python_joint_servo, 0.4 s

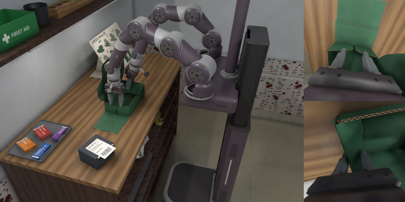R joints -7 43 36 80 45 7 -36, 518 -113 54, 26 12 -96, -1 99 12, 39. L joints -10 57 5 88 0 29 -81, 507 109 80, 1 0 -100, 100 -3 1, 51. Torso joints 811. Base. Camera -23 1165 908, 24 -78 -57, -96 -29 -1
right.servo_j([-0.122, 0.752, 0.620, 1.396, 0.780, 0.127, -0.637])
right.gripper.move(0.039)
left.servo_j([-0.177, 0.997, 0.093, 1.540, -0.007, 0.504, -1.416])
left.gripper.move(0.051)
torso.move(0.811)
base.move(0.000, 0.000, 0.000)

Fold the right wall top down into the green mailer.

right.servo_j([-0.223, 0.681, 0.911, 1.261, 0.897, -0.222, -0.670])
right.gripper.move(0.018)
left.servo_j([-0.175, 1.036, 0.057, 1.543, -0.004, 0.507, -1.420])
left.gripper.move(0.052)
torso.move(0.810)
